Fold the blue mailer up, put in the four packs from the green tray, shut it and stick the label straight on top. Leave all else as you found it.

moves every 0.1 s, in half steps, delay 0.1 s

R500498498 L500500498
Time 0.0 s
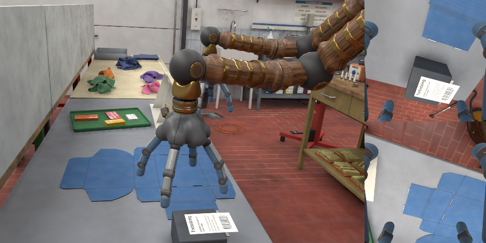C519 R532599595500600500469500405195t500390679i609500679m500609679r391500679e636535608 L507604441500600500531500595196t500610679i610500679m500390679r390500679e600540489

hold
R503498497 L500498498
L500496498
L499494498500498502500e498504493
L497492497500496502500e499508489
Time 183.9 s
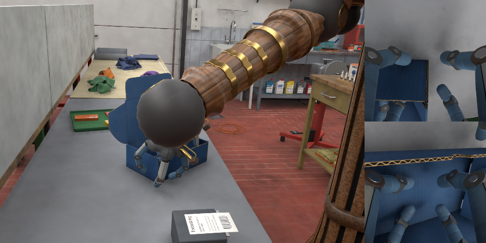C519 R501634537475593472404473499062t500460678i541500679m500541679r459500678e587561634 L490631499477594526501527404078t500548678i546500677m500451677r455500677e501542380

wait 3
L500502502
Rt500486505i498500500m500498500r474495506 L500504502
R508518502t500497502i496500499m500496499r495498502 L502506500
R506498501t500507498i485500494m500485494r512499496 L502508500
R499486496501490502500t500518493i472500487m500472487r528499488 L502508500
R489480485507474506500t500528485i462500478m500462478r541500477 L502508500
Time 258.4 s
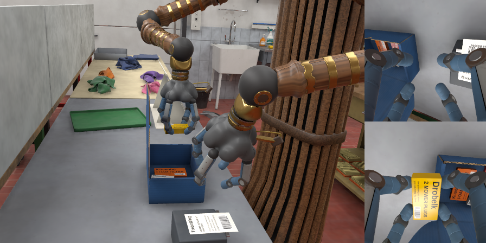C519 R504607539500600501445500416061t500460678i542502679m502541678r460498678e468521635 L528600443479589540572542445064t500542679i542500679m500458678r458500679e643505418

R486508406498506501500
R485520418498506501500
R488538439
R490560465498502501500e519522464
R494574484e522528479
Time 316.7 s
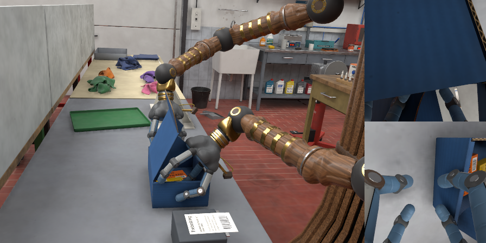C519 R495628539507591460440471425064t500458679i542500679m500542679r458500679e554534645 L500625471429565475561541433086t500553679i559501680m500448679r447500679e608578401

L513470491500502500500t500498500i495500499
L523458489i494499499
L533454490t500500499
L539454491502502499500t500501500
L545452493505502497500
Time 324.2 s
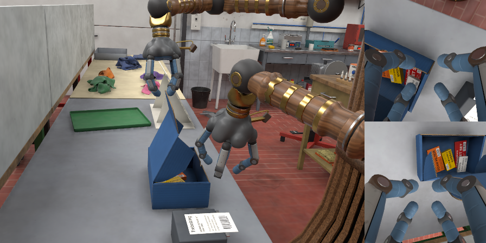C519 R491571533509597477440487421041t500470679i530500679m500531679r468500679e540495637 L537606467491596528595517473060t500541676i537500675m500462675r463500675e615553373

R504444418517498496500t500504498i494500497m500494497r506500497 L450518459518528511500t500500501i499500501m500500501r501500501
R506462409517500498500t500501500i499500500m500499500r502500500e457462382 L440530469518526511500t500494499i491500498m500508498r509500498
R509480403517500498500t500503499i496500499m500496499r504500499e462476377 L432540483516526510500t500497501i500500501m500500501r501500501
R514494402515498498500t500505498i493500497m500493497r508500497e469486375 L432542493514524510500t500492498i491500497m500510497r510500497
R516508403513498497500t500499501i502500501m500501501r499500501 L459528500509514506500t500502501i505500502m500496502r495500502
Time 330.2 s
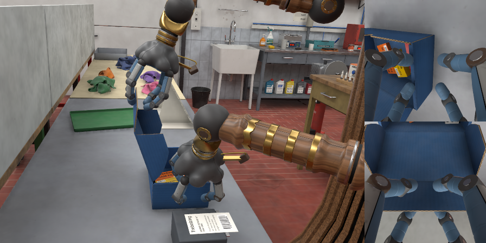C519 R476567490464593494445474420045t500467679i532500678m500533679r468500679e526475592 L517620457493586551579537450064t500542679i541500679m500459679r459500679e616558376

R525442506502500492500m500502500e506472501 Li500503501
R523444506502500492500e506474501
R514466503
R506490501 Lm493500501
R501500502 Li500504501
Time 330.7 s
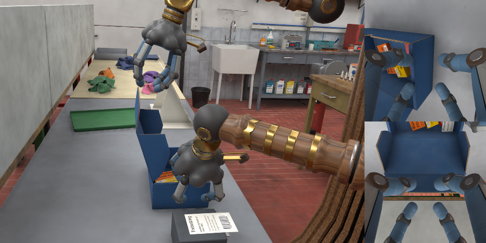C519 R482555491469595496444478420050t500465679i534500679m500535679r465500679e528467594 L517620457493586551579537450064t500542679i541500679m500458679r459500679e616558376

hold
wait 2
R501500502
R501500504
hold
hold
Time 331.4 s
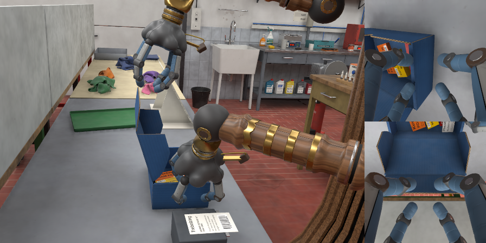C519 R482555491469595496444478420050t500465679i535500679m500535679r465500679e528468594 L517620457493586551579537450064t500542679i542500679m500458679r459500679e616558376

R501500502
hold
R500500502t500501500i499500500m500499500r501500500 L501512502
R497500503499500498500t500504498i495500498m500494498r506500498 L501510502
R495500505499500496500t500502500i499500500m500498500r502500500 L501508502
R493500504501500496500t500504500i496500500m500496500r504500500 Li501504501
R493498502501500496500i498500501m500497501r503500501
R495498503501500496500t500504500i497500500m500496500r504500500 Lm493499501
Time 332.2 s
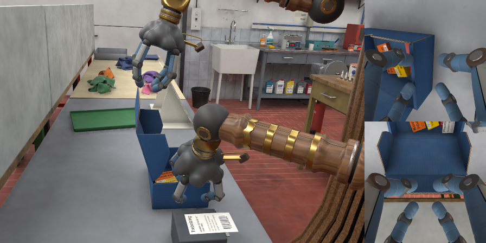C519 R481555492472596496443480420044t500468678i532500678m500532678r468500678e528469594 L517619457493586551579536450064t500542679i541500679m500459679r459500679e616558376

R495500503501500496500t500504500i496500500m500495500r505500500
R493500504t500504500i496500500m500495500r505500500
R495500505499500496500t500504500i496500500m500496500r505500500
R495500505t500504500i496500500m500495500r505500500 Lm493498500
R493500504501500496500t500504500i496500500m500495500r505500500 Li502503501
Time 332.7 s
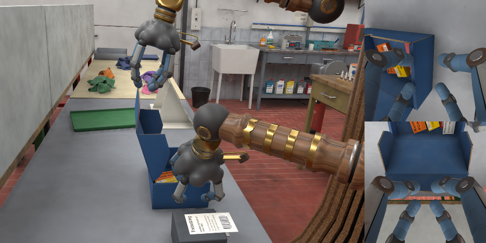C519 R479555492475597496443482420032t500474679i527500678m500526679r474500679e527470593 L517619457493586551579536450064t500542679i541500679m500459679r459500679e616558376

R495500505501500496500t500504500i496500500m500495500r505500500
R495500503501500496500t500504500i496500500m500495500r505500500 Lm494498501
R493500504501502496500t500504500i496500500m500495500r505500500
R495500503501500496500t500504500i491500500m500495500r505500500 Lm495499501
R495500505501500496500t500504500i495500500m500494500r505500500
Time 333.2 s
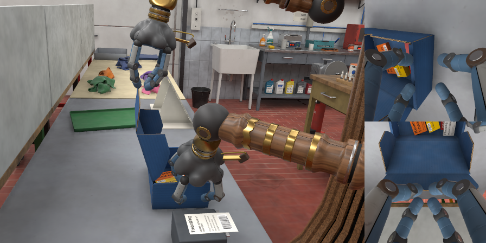C519 R477555492479598497442485420019t500480679i522500679m500519679r481500679e527472592 L517619457493586551579536450065t500542679i542500679m499458679r459500679e616558376

R495500505t500504500i495500500m500494500r506500500 Lm496500501
R495500503499500498500t500504501i495500500m500494500r506500500 Li501503501
R495506503499500498500t500504500i495500500m500494499r506500499
R495514503500500498500t500505500i494500500m500493499r507500499e497508487 Li501502501m496500501
R496520501t500506499i493500499
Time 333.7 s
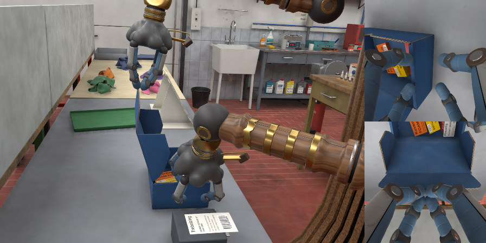C519 R475556493482598497441487420006t500486679i514500680m500512680r488500680e526473591 L517619457492586551579536450065t500542679i542500679m499458679r459500679e616558376

R498524501t500506499i493500499 Lm497500501
R505520503t500504498i494500497m500493496r507500496
R521508505500500502500t500506496i491500495m500489495r511500495 Lm497501500
R533504508t500508496i487499493m499487493r513501493
R535506509499500504500t500509496i486499493m498485493r515502493
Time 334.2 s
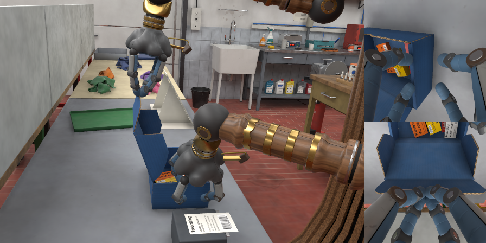C519 R476561493482598498441488420000t500490679i511501680m502509680r491498681e526475591 L516619457492586551579536450065t500542679i542500679m499457679r459500679e616558376

R533508508499500506500t500510495i486499492m498485491r515501491e503492513
R535512507499500506500t500510494i485499491m499482492r519501492
R537516507498500508500t500511494i483499490m499480491r520501491 Lm497502500
R539522508498500508500t500511493m499480490r521501490 Li500502500
R537528507498500510500t500513493i482500489m499480489r523501488
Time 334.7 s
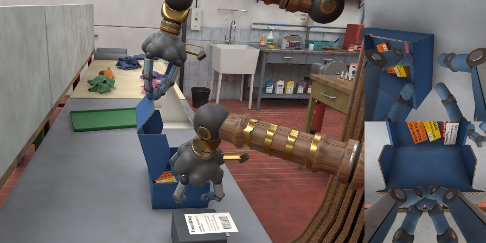C519 R485564494476597496442483420000t500489680i510500680m501508682r490499683e527473596 L517619457493586551579536450065t500542679i542500679m499457679r459500679e616558376

R533538506500500510500t500510494i485500491m498484491r519502490e499508504 Lm498502500
R527550507499500512500t500513493i481501489m498480489r522503488e497512495
R517556506499500512500i480501488
R507554504497500512500 Li499502500m498503500
R500544502498500508500t500510494i484501491m498484491r518502490
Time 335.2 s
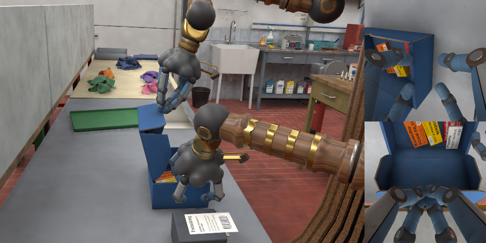C519 R493575496466594495444476421000t500490680i511499681m502507682r491498683e527475597 L517620457492586551579536450065t500542679i543500679m499457679r459500679e616558376

R494514501t500511494i483501490m499484488r517501487
R489474501501500494500t500512493i481501489m499483487r519501486e502486500
R482448500501500488500t500513492i480501488m499481486r521501485e504474499
R474436498501500486500e503476495
R466438496502500484500t500509496i485500492m500483494r519500493e500486490 L503502503i498502500
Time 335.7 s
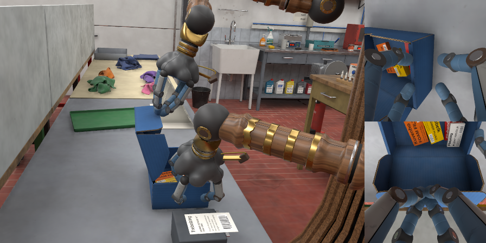C519 R490574495466594495444476421000t500490679i511500681m500509681r489500682e527475597 L516620457492586551579537450065t500542679i543500679m500458679r459500679e616558376

R458442496502500484500t500504498i492500496m500490496r511500496e499490485 L503490503m499503499
R462444497502500484500i492499495m501489496r512499495e499492479 L503480505
R471440499502500484500i492499495m500492493r509499492e499492479 L503472503i500499500m501501499
R484450500500500490500e498494481 L503476503i501498500m501499500
R496476501501500496500m500493494 L503486503m501498501
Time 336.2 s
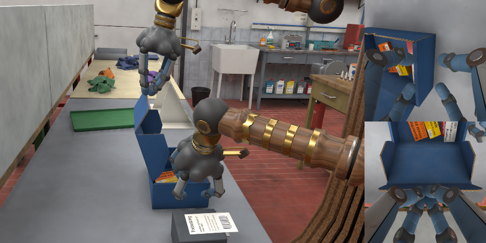C519 R481558494481598497441486420001t500489680i512499681m501509682r489500683e527471594 L517616457493586550579535450062t500542679i541502679m499460678r459500679e615556375

Rt500505497r509499494
hold
Rt500504497
hold
Ri493500496r509498495
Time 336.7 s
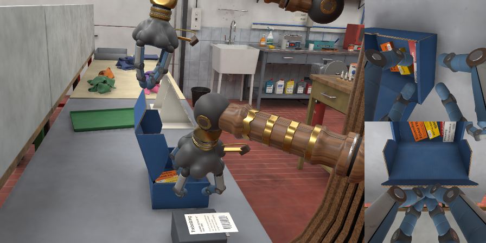C519 R480555494483599498441488420001t500489679i512499680m500510681r488500681e527470593 L517615457493587550579535450064t500542679i542500679m499459679r459500679e615556375

Rm500493496 L501498504
hold
Ri493499496 L501498502
hold
Rt500504498r508499495
R501500502m500494496 L503498503498500500500t500502500i502500500m501497500r497500500
R496504501500500498500t500502498i496499497m499497497r505498496 L515496508488500499500
R488508499t500499499i500500498m499501498r501498497 L524494512478498497500t500502500i503500500r497500500
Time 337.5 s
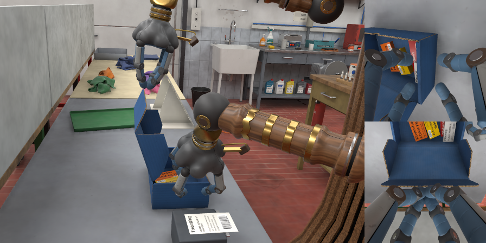C519 R480555494483599498441488420001t500489679i512499680m500510680r488500681e527470593 L517615457493587549579535450065t500542679i542500679m500458679r458500679e615555375

R484510498499500496500t500494499i506500499m500507499r495498498 L527494515474498496500t500503500i504500500m500497500r497500500
R486512499t500496500i504500500m500506500r496499499 L529494515472498495500
R486512499500500498500t500493500i507500500m500508500r493499500 L529494515472498495500t500504500i504500500m500496500r496500500e454464501
R486510499500500498500r495500500 L531494516472498495500i502500500
R486508499501500496500t500494500i506500500m500506500r494500500 L531496516472498495500t500505500i504500500m500495500r495500500
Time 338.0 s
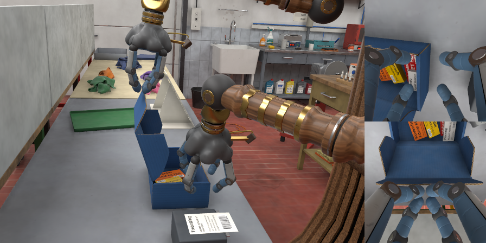C519 R476558493486599498441490420012t500484678i516499679m500515679r484498679e526474590 L523614460495595530581521445073t500546679i546500679m500454679r454500679e607548373

R486510499r496501500 L529496515473498493500t500502500i502500500m500497500r497500500
R486510497500500498500t500496500i504500500m500505500r496501500 L527494515473498493500t500505500i505500500m500495500r495500500
R486510499499500496500t500497500i504500500m500504500r496501500 L526494513474498496500
R486510499t500496500i504500500m500504500r496501500 L518496511484498498500
R486510499500500498500i504500500m500504500r496501500
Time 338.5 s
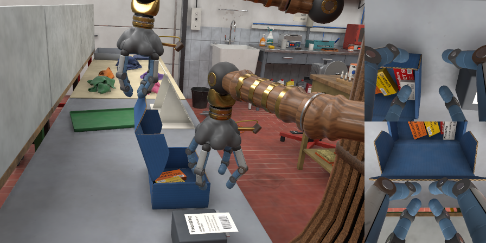C519 R471562491490600499441493420028t500476678i524499679m500523678r477499679e525478585 L531613462500600503583502444086t500553679i552500679m500448679r447500679e594541377

R486510497500500498500t500496500i504501500m500504500r496501500
R486510497500500498500e498514475
R486510499501500496500t500496500i504501500m500504500r496500500e499510471
R486510499i503500500e498514473
R486510499500500498500t500495500i505500500m500505500r495500500
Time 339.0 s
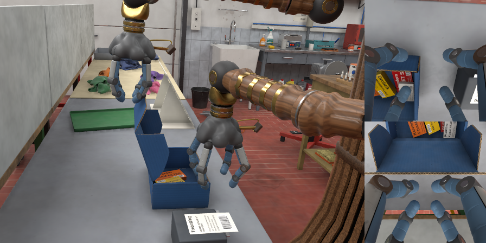C519 R467565490494600499440496420038t500471678i529500679m500529678r471500679e525481580 L532613463500600500583500445088t500554679i553500679m500447679r446500679e593541378

R486510499500500498500
R486510499501500496500t500495500i505500500m500506500r494500500
R486510499m500504500r496500500
R486510499499500498500t500495500i505500500m500506500r494500500
R486510499499500498500m500503500r497500500
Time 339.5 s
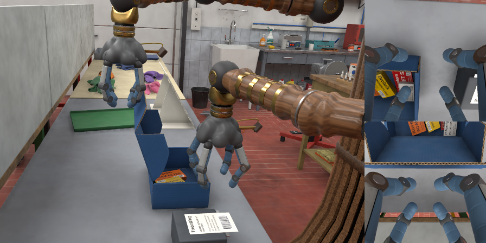C519 R463568489497600500440498420050t500465678i534500679m500534678r465500678e525485574 L532613463500600500583500445088t500554679i553500679m500447679r446500679e593541378

R486510499500500498500t500495500i506500500m500505500r495500500
R488508499500500498500
R494504501500500498500
hold
hold
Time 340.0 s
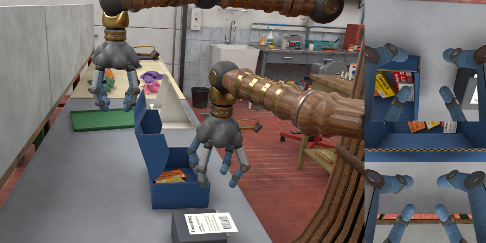C519 R458571488500600500440500420062t500459678i541500679m500541678r459500678e525489569 L532613463500600500583500445088t500554679i553500679m500447679r446500679e593541378

hold
hold
hold
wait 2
L504528501
L504556501
